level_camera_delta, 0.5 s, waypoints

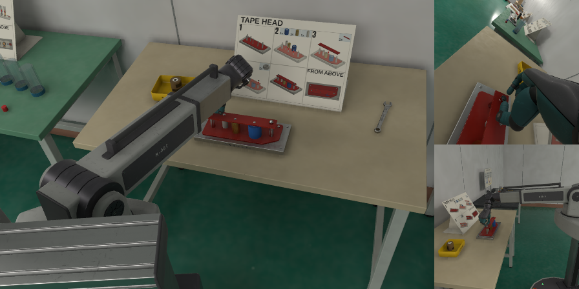R -111 966 1113, 0 100 0, -85 0 53, 4, tips 18 30 104, 18 65 105, 7 33 79, -8 30 72, -18 31 64. Base. Camera 1058, -7 71 70, 100 10 0

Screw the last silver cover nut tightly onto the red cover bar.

R497506501503389496501t499500500i500500500m499502506r499501505l501500505 B500500500
